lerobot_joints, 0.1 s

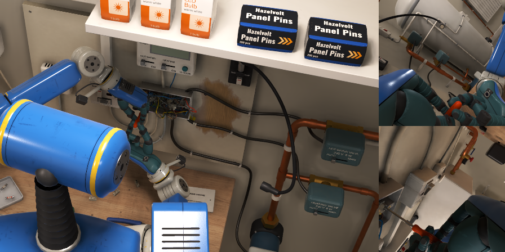R joints 19 3 -4 66 145 -73 80, 595 -75 291, 22 8 97, 17 98 -12, 0, tips 14 37 123, 16 56 125, 6 45 63. L joints 72 27 -50 71 98 -68 -54, 614 -77 302, 15 -14 -98, 17 98 -12, 0, tips 16 -37 124, 16 -56 126, 6 -44 63. Torso joints 753. Camera -590 -215 1515, 70 0 -71, 6 -100 6
{"right_j1.pos": 19.3, "right_j2.pos": 2.6, "right_j3.pos": -3.6, "right_j4.pos": 66.0, "right_j5.pos": 145.2, "right_j6.pos": -73.0, "right_j7.pos": 79.7, "right_grip.pos": 0, "right_thumb_x.pos": 14.3, "right_thumb_y.pos": 37.4, "right_thumb_z.pos": 123.4, "right_index_x.pos": 16.1, "right_index_y.pos": 55.9, "right_index_z.pos": 125.4, "right_middle_x.pos": 6.3, "right_middle_y.pos": 45.0, "right_middle_z.pos": 62.8, "left_j1.pos": 72.1, "left_j2.pos": 27.4, "left_j3.pos": -50.1, "left_j4.pos": 71.3, "left_j5.pos": 97.9, "left_j6.pos": -67.6, "left_j7.pos": -53.8, "left_grip.pos": 0, "left_thumb_x.pos": 15.6, "left_thumb_y.pos": -37.5, "left_thumb_z.pos": 124.2, "left_index_x.pos": 16.5, "left_index_y.pos": -55.8, "left_index_z.pos": 126.2, "left_middle_x.pos": 6.5, "left_middle_y.pos": -44.1, "left_middle_z.pos": 63.5, "t1.pos": 752.5}

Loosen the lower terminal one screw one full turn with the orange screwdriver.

{"right_j1.pos": 18.5, "right_j2.pos": 7.0, "right_j3.pos": -5.4, "right_j4.pos": 69.8, "right_j5.pos": 141.3, "right_j6.pos": -68.6, "right_j7.pos": 82.9, "right_grip.pos": 0, "right_thumb_x.pos": 22.3, "right_thumb_y.pos": 69.9, "right_thumb_z.pos": 107.1, "right_index_x.pos": 23.2, "right_index_y.pos": 23.1, "right_index_z.pos": 106.8, "right_middle_x.pos": 6.2, "right_middle_y.pos": 45.1, "right_middle_z.pos": 62.8, "left_j1.pos": 68.2, "left_j2.pos": 27.0, "left_j3.pos": -46.0, "left_j4.pos": 69.5, "left_j5.pos": 101.7, "left_j6.pos": -65.5, "left_j7.pos": -59.4, "left_grip.pos": 0, "left_thumb_x.pos": 19.1, "left_thumb_y.pos": -70.9, "left_thumb_z.pos": 106.6, "left_index_x.pos": 23.8, "left_index_y.pos": -19.0, "left_index_z.pos": 104.4, "left_middle_x.pos": 6.4, "left_middle_y.pos": -44.1, "left_middle_z.pos": 63.3, "t1.pos": 752.5}
